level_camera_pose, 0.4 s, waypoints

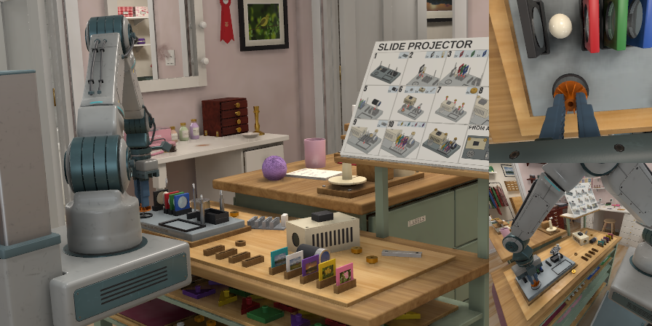R -303 425 1945, 0 100 0, 68 0 -73, 13. Base. Camera 505, -1 17 99, 100 5 0
R424606736500600500568500427013 B500500500

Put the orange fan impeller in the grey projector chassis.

R424609736500600500568499427000
